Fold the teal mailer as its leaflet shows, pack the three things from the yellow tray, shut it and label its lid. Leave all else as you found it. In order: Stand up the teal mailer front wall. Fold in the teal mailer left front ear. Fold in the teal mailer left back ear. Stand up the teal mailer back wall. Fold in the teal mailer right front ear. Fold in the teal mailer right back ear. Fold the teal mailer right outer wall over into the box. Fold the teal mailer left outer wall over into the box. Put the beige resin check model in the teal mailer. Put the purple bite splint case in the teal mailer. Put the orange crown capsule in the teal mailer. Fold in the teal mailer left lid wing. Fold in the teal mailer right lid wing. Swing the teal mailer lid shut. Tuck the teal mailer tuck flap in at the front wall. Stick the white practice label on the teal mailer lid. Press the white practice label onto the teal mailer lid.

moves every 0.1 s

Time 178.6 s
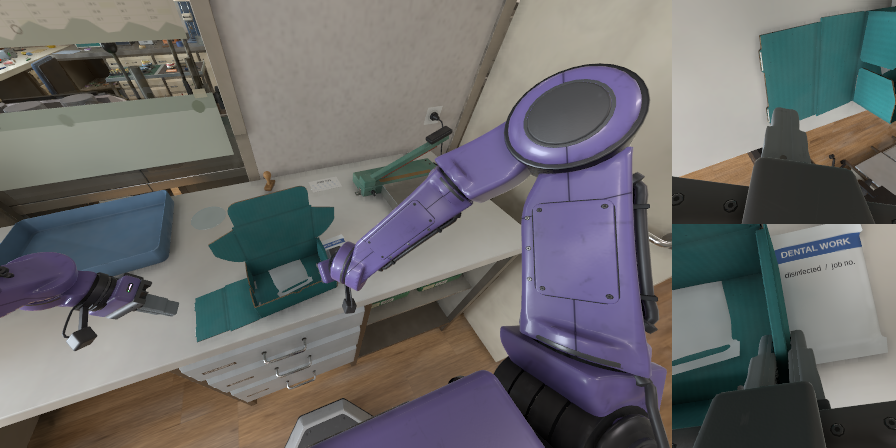C546 R495637342477582552591500541013e558525310 L404632308551584517582447519000e382533234

hold
L497505499
L500501501
hold
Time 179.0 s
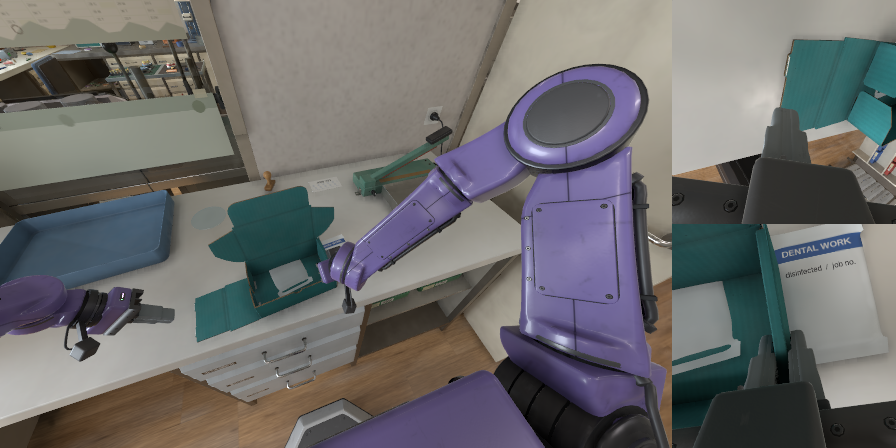C546 R495637342477582552591500541013e558525310 L402636307553581523574442533000e379537231

hold
hold
hold
L501499499
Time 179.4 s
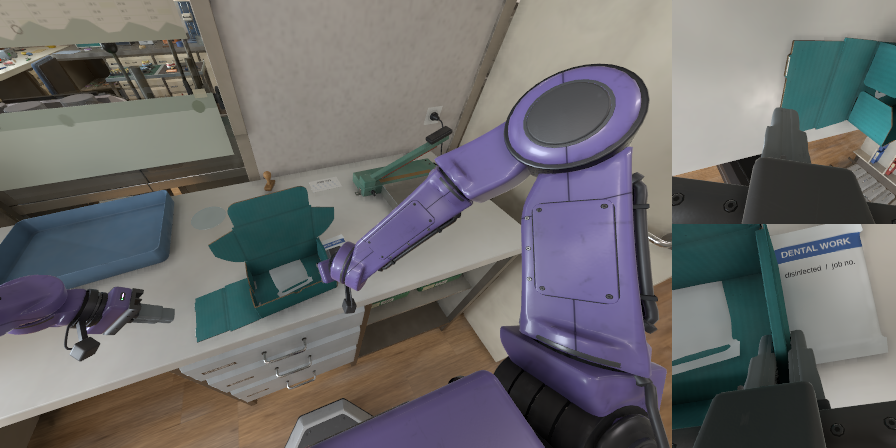C546 R495637342477582552591500541013e558525310 L402636307553582523575442533000e379536231

hold
hold
hold
hold
R501501501499500502500 L503516501500499500500
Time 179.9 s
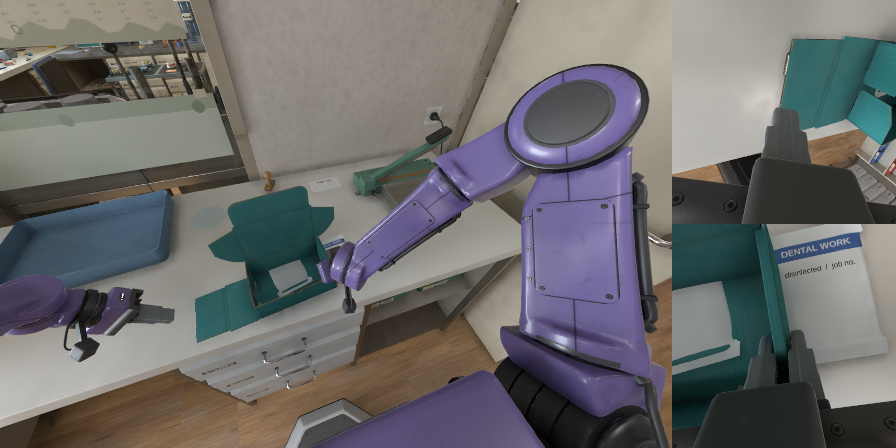C546 R495637342476582552591501541013e558525310 L402636307553582523575442533000e379536231

R502501501498500504500 L506529501
R503501502497500506500 L507533501500499501500
R503501502497500506500 L508525502500499501500
L517513507
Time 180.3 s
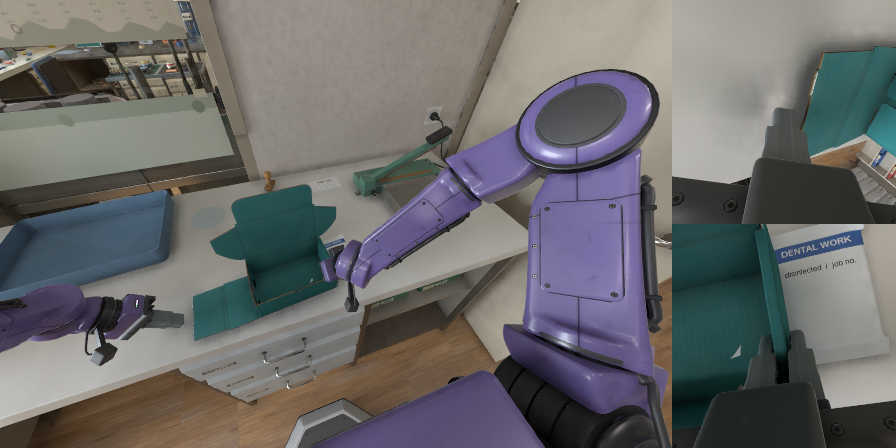C546 R496637342472582550591506541013e564527311 L404645307552582524575443534000e378540235

L527505511
R500501500501500499500 L528499513
R499501499501500497500 L522496510
R497501498502500495500 L515487507501500498500
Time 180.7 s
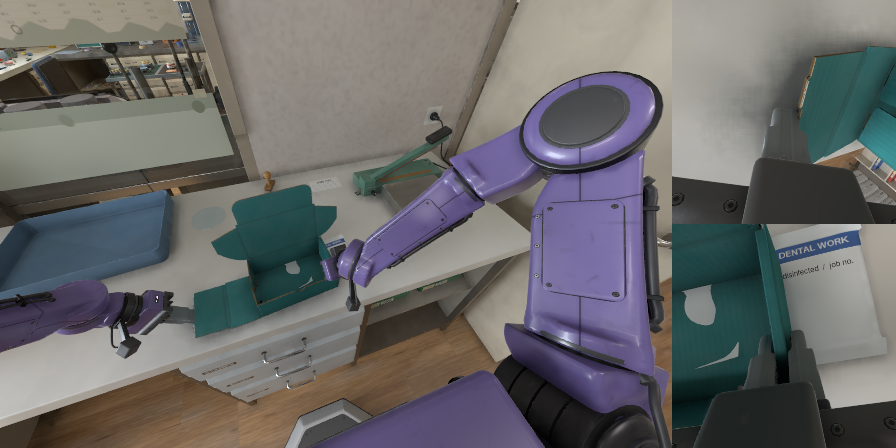C546 R496637343473582550591506541013e563527311 L411646311552582524575443534000e379540240

R496501498502500495500 L514479506502500496500
R496503498502500496500 L517471508503500493500
R497504500 L521470510503500493500
R499505500 L524474511502500494500
